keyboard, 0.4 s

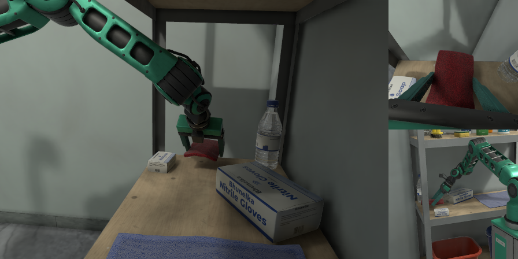R 47 288 833, 16 74 65, 97 0 -24, 103. Camera 347, 1 25 97, 100 -4 0

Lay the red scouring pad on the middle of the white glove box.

> a2 r9 s20 e16 x1
